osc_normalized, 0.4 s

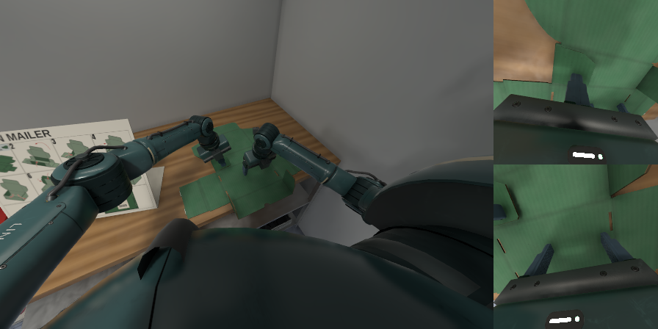R 487 -207 17, 23 3 -97, 11 -99 0, 90. L 555 -86 21, 3 -23 -97, 12 -97 23, 0. Base. Head -20 50. Camera 98 -25 546, 61 -22 -77, -34 -94 0

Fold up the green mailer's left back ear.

[0.000, 0.000, 0.000, 0.000, 0.000, 0.000, -0.64, -0.015, 0.123, 0.207, 0.096, -0.007, -0.099, 0.27, 0.000, 0.000, 0.000, 0.000, 0.000]
